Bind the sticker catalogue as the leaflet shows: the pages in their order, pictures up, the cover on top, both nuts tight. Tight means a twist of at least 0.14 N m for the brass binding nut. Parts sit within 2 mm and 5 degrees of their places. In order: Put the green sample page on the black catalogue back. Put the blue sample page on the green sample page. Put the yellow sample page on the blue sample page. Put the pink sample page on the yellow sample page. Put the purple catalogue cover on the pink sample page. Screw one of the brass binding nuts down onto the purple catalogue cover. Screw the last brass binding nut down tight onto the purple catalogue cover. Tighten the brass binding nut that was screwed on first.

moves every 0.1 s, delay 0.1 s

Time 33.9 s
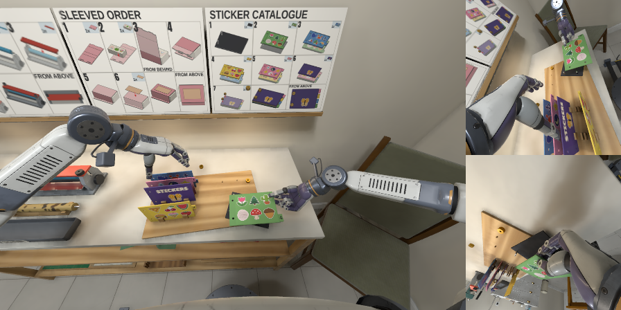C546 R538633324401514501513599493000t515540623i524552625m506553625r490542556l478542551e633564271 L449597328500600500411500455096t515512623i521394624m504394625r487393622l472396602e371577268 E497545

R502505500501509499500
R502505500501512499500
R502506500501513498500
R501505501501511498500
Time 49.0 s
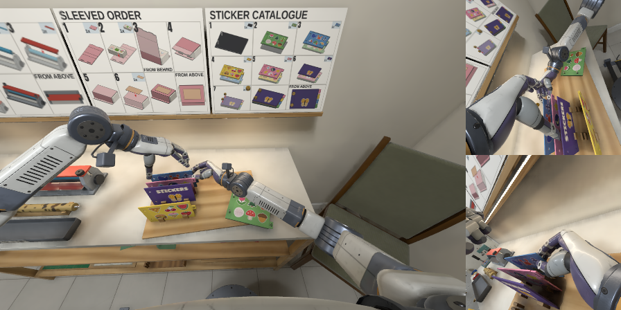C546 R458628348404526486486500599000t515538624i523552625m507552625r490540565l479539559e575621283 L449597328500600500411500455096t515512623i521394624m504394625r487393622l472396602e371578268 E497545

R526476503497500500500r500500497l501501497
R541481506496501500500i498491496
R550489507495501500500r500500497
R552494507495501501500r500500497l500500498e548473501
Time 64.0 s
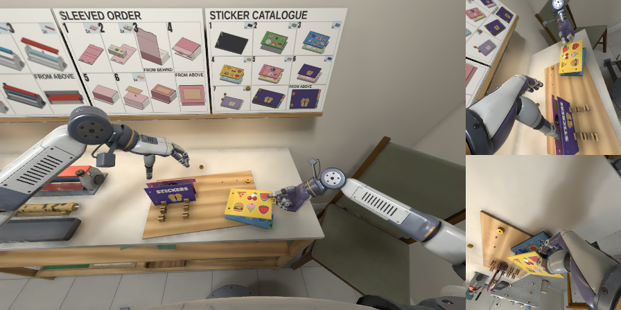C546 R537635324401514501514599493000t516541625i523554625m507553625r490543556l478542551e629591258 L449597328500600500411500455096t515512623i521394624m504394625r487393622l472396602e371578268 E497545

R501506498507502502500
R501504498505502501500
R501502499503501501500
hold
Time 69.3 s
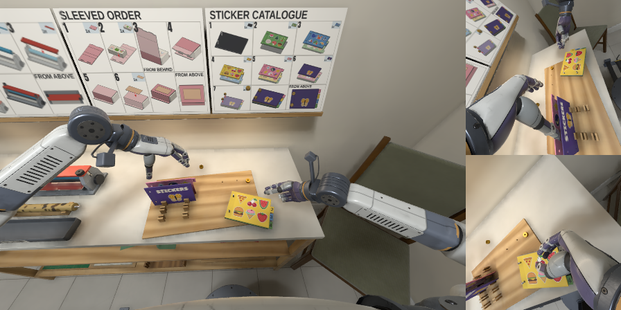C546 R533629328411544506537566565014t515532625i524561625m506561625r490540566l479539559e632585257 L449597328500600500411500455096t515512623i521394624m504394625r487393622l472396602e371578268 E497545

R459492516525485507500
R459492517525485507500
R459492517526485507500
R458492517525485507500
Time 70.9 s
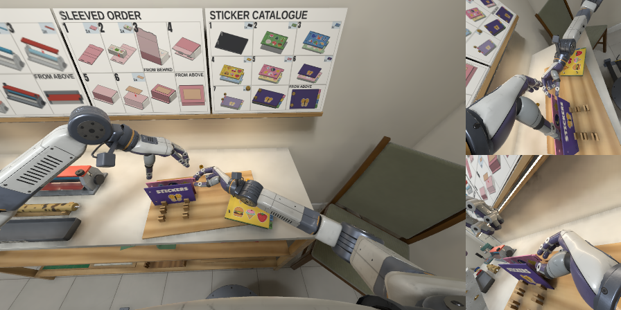C546 R464628339404526487486497599014t515532625i524561625m506561625r490540566l479539559e586620279 L449597328500600500411500455096t515512623i521394624m504394625r487393622l472396602e371578268 E497545

R486504498
R489503498
R494501499
R498500500
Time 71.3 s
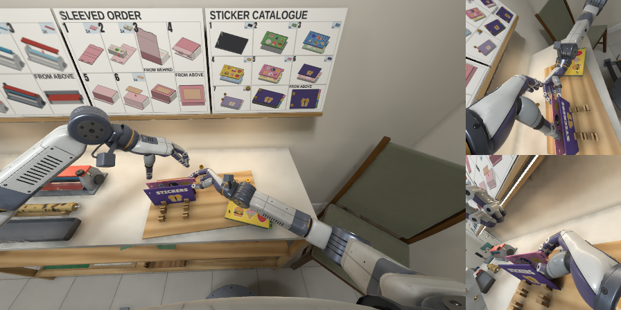C546 R459630338404526487486497599014t515532625i524561625m506561625r490540566l479539559e579623278 L449597328500600500411500455096t515512623i521394624m504394625r487393622l472396602e371578268 E497545

R500500500
hold
hold
Rt500505500i500495500m500496500
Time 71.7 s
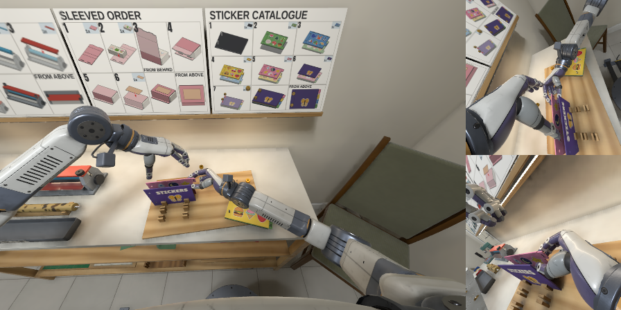C546 R459630338404526487486497599014t515532625i524561625m506561625r490540566l479539559e579623278 L449597328500600500411500455096t515512623i521394624m504394625r487393622l472396602e371578268 E497545

hold
Rt500506500i500494500m500496500
Rt500505500i500494500m500495500
Rt500505500i500494500
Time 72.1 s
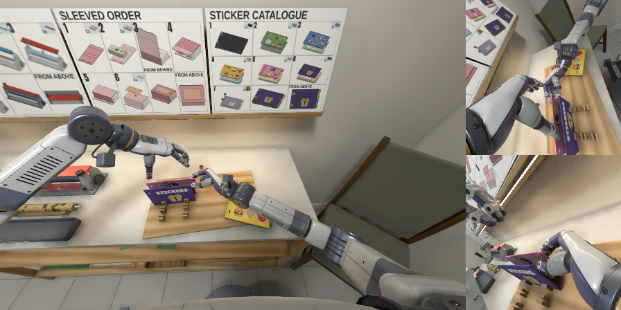C546 R459630338404526487486497599004t515538625i524556626m506557625r490540566l479539559e579623278 L449597328500600500411500455096t515512623i521394624m504394625r487393622l472396602e371578268 E497545

Rt500505499i500496499m500495500
R500498500t500503499m500499500
R501494500t501511496i498494498m500497498r500500499l500500499
R504486501t502519493i497491497m499493496r500500497l500500497
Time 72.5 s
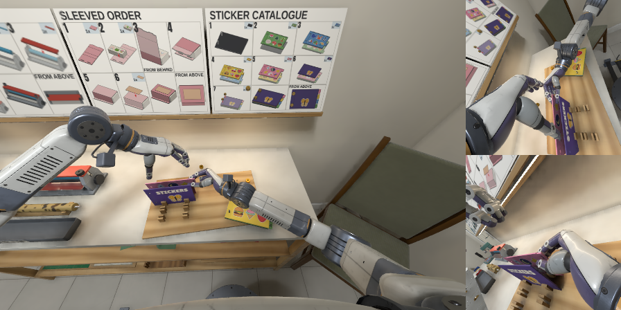C546 R459629338404526487486497599000t515538625i524553626m506554626r490540566l479539559e579623278 L449597328500600500411500455096t515512623i521394624m504394625r487393622l472396602e371578268 E497545

R507476501t502524490i497488495m499491495l501500497
R518474502499500500500r500500497
R535479504497501500500i497488495r500500497l501501498
R548485507495501500500l500500498
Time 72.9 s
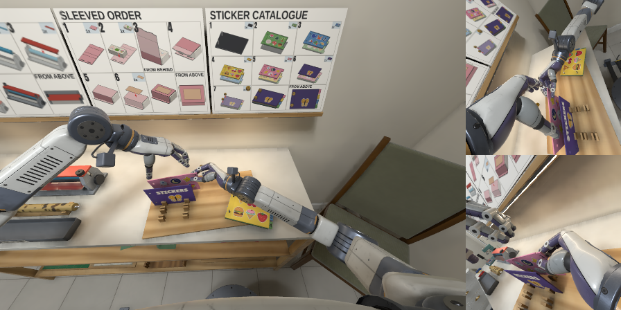C546 R465620339404526487486498599000t515540624i525552626m506554625r490540562l479539556e583621279 L449597328500600500411500455096t515512623i521394624m504394625r487393622l472396602e371578268 E497545

R553492507494501500500m500491495r500500497l500500498
R554496507494501500500t503522491r500500497l500500498e551464501
R553497507494501500500e549458501
R553497506493502500500e547452500
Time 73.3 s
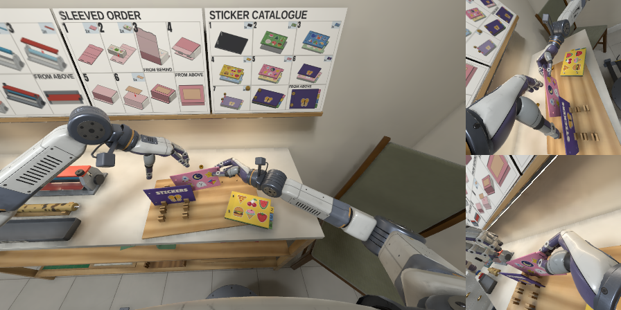C546 R486617342404525487488506599000t515541624i524553626m507554625r490540559l479539554e602610279 L449597328500600500411500455096t515512623i521394624m504394625r487393622l472396602e370577268 E497545

R553499504490503500500r500501498l500501498e544448498
R546501500485504500500e535455494
R536503495479505500500e524470490
R524505490476506499500r499501499l500501499e516483489
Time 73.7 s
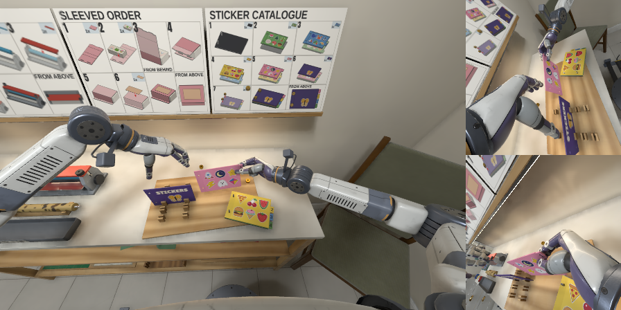C546 R507617343403523488494524597000t515541624i524553626m507554625r491541557l479540552e620591277 L449597328500600500411500455096t515512623i521394624m504394625r487393622l472396602e370578268 E497545

R519506488475507499500
R517506488476506499500
R518507488475506499500r500502499l500501500
R518507488475507499500
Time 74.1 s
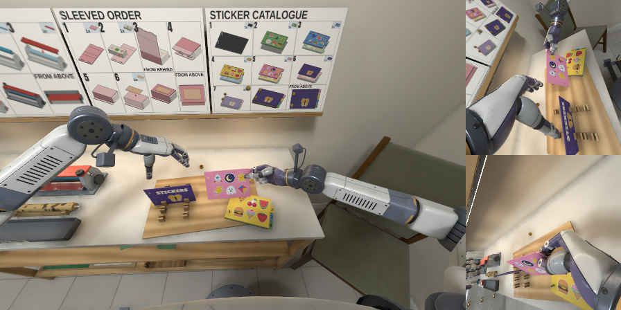C546 R516619338402520490503557582000t515541624i524553626m507554625r490542556l478541551e626584273 L449597328500600500411500455096t515512623i521394624m504394625r487393622l472396602e371578268 E497545

R518506488475507499500
R518506488475506500500
R517508488476506500500
R518510489476507499500
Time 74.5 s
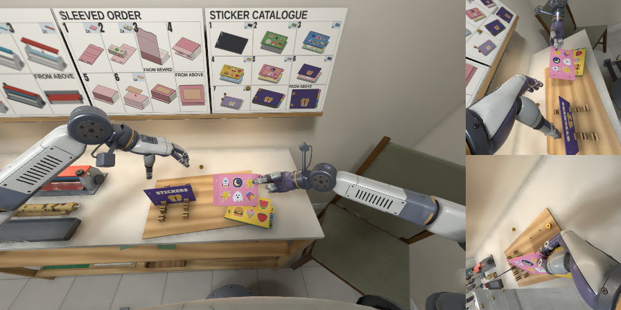C546 R523622333402517493510582556000t515541624i524553626m507554625r490543556l478542551e630580269 L449597328500600500411500455096t515512623i521394624m504394625r487393622l472396602e371578268 E497545

R518511489476507499500
R518512489475506499500
R517512488475506499500
R516511489477506499500
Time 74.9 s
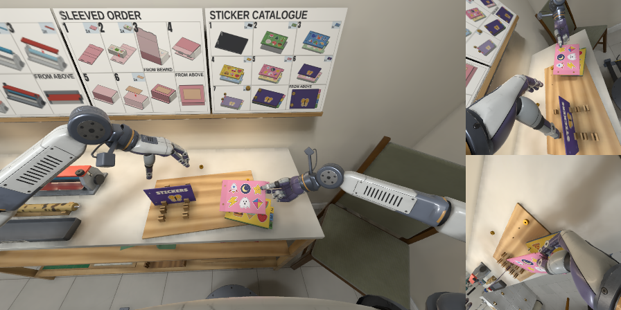C546 R531627328401517497516596522000t515541624i524553626m507554625r490543556l478542551e632577267 L449597328500600500411500455096t515512623i521394624m504394625r487393622l472396602e371578268 E497545

R515511490480505500500
R511511493485504500500t504522490
R506512496491502500500
R502510498496501500500
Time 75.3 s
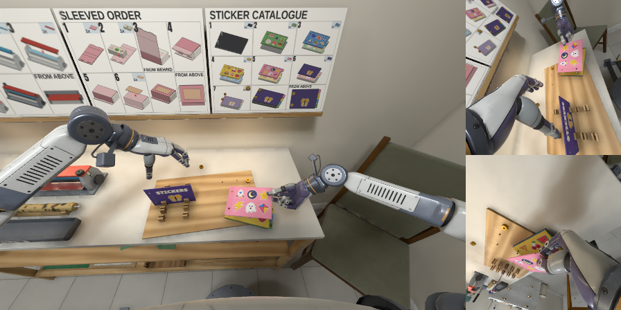C546 R536631325401517501517598495000t515541624i524553626m507554625r490543556l478542551e632576265 L449597328500600500411500455096t515512623i521394624m504394625r487393622l472396602e371578268 E497545

R501505499
hold
hold
hold
